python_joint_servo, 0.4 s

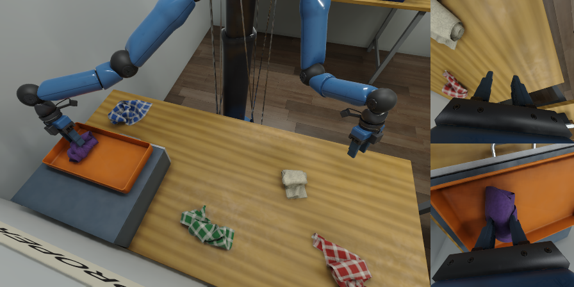R joints 71 51 46 18 -101 -38, 340 -770 184, 26 17 -95, 47 84 27, 33. L joints 10 20 100 0 -105 6, 581 307 173, 25 5 -97, -28 96 -2, 41. Torso joints 728. Base. Camera 900 -262 885, -54 5 -84, 16 99 -4
right.servo_j([1.241, 0.894, 0.802, 0.308, -1.764, -0.659])
right.gripper.move(0.033)
left.servo_j([0.179, 0.350, 1.739, -0.005, -1.833, 0.102])
left.gripper.move(0.041)
torso.move(0.728)
base.move(0.000, 0.000, 0.000)

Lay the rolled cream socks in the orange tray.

right.servo_j([1.232, 0.869, 0.886, 0.239, -1.765, -0.643])
right.gripper.move(0.047)
